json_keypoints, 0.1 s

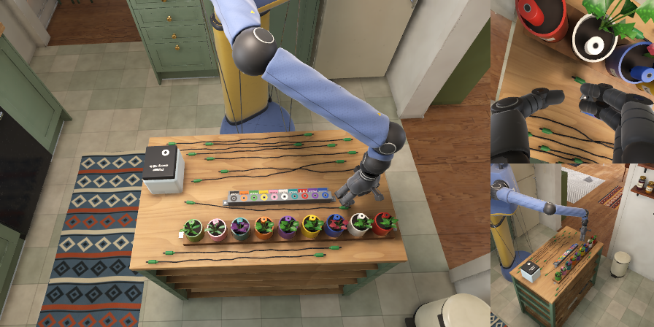R 962 -182 968, -1 0 -100, -14 -99 0, 24, tips 0 -24 158, 15 22 161, -15 22 160. Base. Camera 1196 -735 2071, -45 23 -87, 52 85 -4
{"arm": {"points": [962.6, -182.2, 1087.8, 965.0, -160.7, 967.8, 959.0, -203.9, 967.8], "thumb": [0.0, -23.9, 158.3], "index": [15.2, 22.0, 160.6], "middle": [-15.2, 22.4, 160.4]}, "base": [0.0, 0.0, 0.000]}

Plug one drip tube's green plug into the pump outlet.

{"arm": {"points": [963.0, -182.8, 1051.8, 965.6, -161.2, 931.9, 960.0, -204.2, 931.8], "index": [15.2, 22.5, 159.8], "middle": [-15.2, 22.5, 160.3]}}
